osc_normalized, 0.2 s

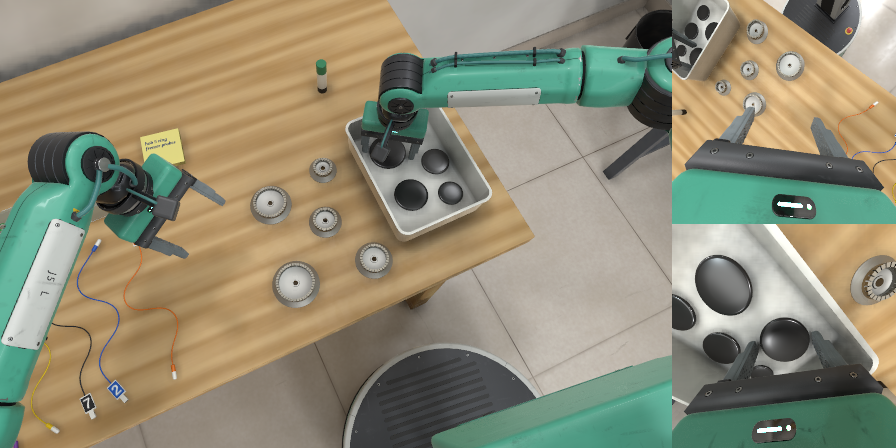R 630 17 819, -1 0 -100, 46 89 0, 80. L 515 375 991, -15 -39 -91, -58 77 -24, 84. Camera 221 252 1679, 32 -10 -94, -30 -95 0

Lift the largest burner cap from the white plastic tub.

[0.000, 0.002, -0.018, 0.000, 0.000, 0.000, -0.45, 0.000, 0.000, 0.000, 0.000, 0.000, 0.000, -0.53]
